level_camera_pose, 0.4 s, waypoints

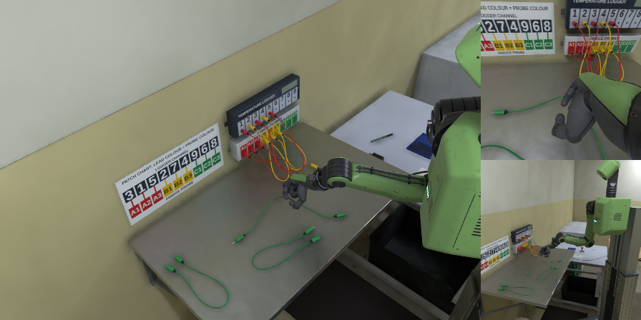R 73 947 889, -46 86 -23, -35 6 93, 9, tips 17 30 106, 18 64 108, 7 44 74, -10 41 66. Base. Camera 1030, -5 65 76, 100 8 0
R518737472454586477465506593009t500500500i500500500m500500500r500500500 B500500500

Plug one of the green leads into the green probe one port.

R491740465465590476440497580008i499500500m500500501r500500501
